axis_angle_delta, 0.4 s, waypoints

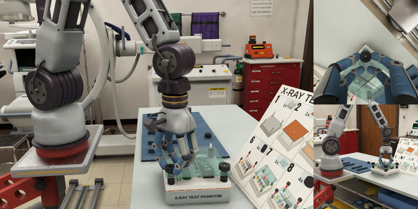R 614 -213 100, 0 0 -100, -65 76 0, 22, tips 19 -19 147, 18 19 147, -18 11 145, -18 -11 145. Base. Camera 540 -774 405, 5 96 -26, 100 -6 -3

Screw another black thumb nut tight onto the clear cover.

position: 0.4 -1.5 0.0; rotation: 0.00 0.00 -1.00 51.5; gripper: 0.6; thumb: 0.0 1.5 -0.5; index: 0.0 -1.8 -0.7; middle: 0.0 -1.1 -0.6; ring: 0.0 1.1 -0.6
base: 0.0 0.0 0.0
